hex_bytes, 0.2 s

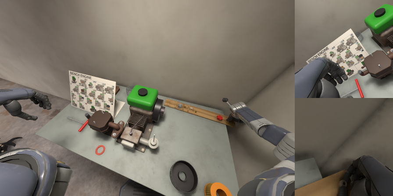R 637 670 388, 0 100 0, 96 0 26, 3, tips 18 33 106, 19 59 108, 7 43 70, -10 40 62, -21 39 56. L -413 314 219, 1 100 0, -25 0 -97, 35, tips 15 -22 124, 21 -72 126, 4 -72 125, -13 -73 121, -28 -74 110. Base. Head 5 47. Camera 676, 0 73 68, 100 0 0

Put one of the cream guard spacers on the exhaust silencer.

800800800800800800FE98008008007F87F17FE8008007EA8017FE7EC7FB8017F1800800800800800800A1F800800800800800800800800800800800800800800800800800800800800
